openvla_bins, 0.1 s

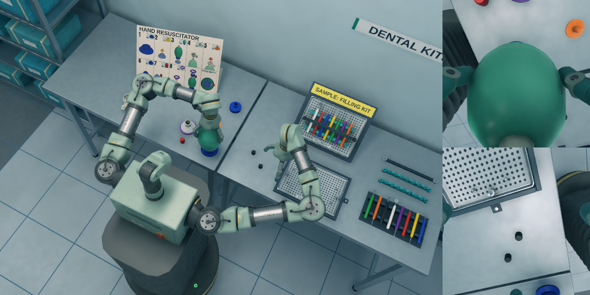R 252 61 1677, -4 46 89, -96 22 -15, 142, tips 0 -82 147, 71 41 146, -71 41 146. L -50 -67 1742, -4 46 89, 24 -86 46, 99, tips 0 57 146, 50 -28 146, -50 -28 146. Base. Camera 1673, 4 -46 -89

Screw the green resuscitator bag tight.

128 128 128 128 128 128 255 128 128 128 128 128 128 128 128 128 128 128 128 126 147 165 151 128 128 128 128 128 128 128 128 128 128 128 128
